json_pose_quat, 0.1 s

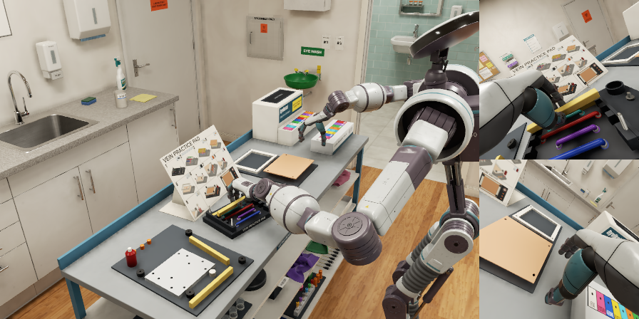R 632 -272 131, 0 0 -100, 100 -1 0, 100, tips 22 -2 153, 30 119 155, 6 119 154. L 704 350 84, 44 -17 -88, -86 20 -47, 11, tips 22 -42 153, 34 -73 155, 9 -73 154. Base. Camera -117 1633 1023, 48 -76 -44, -85 -52 -3
{"right": {"position": [0.632, -0.272, 0.131], "rotation": [0.000, -0.710, -0.704, 0.002], "gripper": 0.100, "thumb": [0.022, -0.002, 0.153], "index": [0.030, 0.119, 0.155], "middle": [0.006, 0.119, 0.154]}, "left": {"position": [0.704, 0.350, 0.084], "rotation": [0.125, -0.598, 0.764, -0.208], "gripper": 0.011, "thumb": [0.022, -0.042, 0.153], "index": [0.034, -0.073, 0.155], "middle": [0.009, -0.073, 0.154]}, "base": [0.000, 0.000, 0.000]}

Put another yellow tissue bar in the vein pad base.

{"right": {"middle": [0.006, 0.118, 0.154]}, "left": {"position": [0.705, 0.350, 0.076], "rotation": [0.125, -0.598, 0.763, -0.213], "gripper": 0.000, "thumb": [0.023, -0.053, 0.150], "index": [0.033, -0.066, 0.153], "middle": [0.009, -0.068, 0.152]}}
